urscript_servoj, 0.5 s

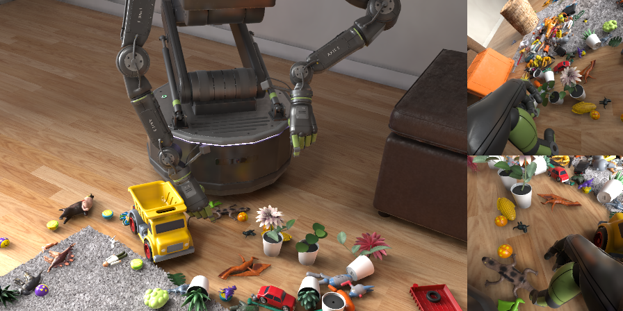R joints 24 18 -92 39 21 5 83, 324 -102 42, -26 46 -85, 97 10 -24, 40, tips 15 9 124, 15 83 125, 6 44 74, -10 40 66, -21 39 60. L joints 60 40 -116 108 5 -56 98, 387 132 273, -1 0 -100, -98 20 1, 31, tips 16 -15 107, 16 -78 107, 6 -44 74, -10 -40 66, -21 -39 60. Torso joints 8. Camera 1688 -387 1119, -82 21 -53, 23 97 3
servoj([0.4189, 0.3180, -1.6056, 0.6808, 0.3623, 0.0787, 1.4492]) # right
rq_move(149) # right
set_thumb([0.015, 0.009, 0.124]) # right
set_index([0.015, 0.083, 0.125]) # right
set_middle([0.006, 0.044, 0.074]) # right
set_ring([-0.010, 0.040, 0.066]) # right
set_little([-0.021, 0.039, 0.060]) # right
servoj([1.0497, 0.6970, -2.0269, 1.8795, 0.0844, -0.9749, 1.7176]) # left
rq_move(173) # left
set_thumb([0.016, -0.015, 0.107]) # left
set_index([0.016, -0.078, 0.107]) # left
set_middle([0.006, -0.044, 0.074]) # left
set_ring([-0.010, -0.040, 0.066]) # left
set_little([-0.021, -0.039, 0.060]) # left
set_torso([0.008])

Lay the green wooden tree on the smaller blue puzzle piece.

servoj([0.3992, 0.3165, -1.5828, 0.6735, 0.3560, 0.0850, 1.4295]) # right
rq_move(221) # right
set_thumb([0.015, 0.028, 0.124]) # right
set_index([0.015, 0.066, 0.126]) # right
set_middle([0.006, 0.043, 0.074]) # right
set_little([-0.021, 0.039, 0.059]) # right
rq_move(174) # left
set_index([0.016, -0.079, 0.107]) # left
set_middle([0.006, -0.043, 0.074]) # left
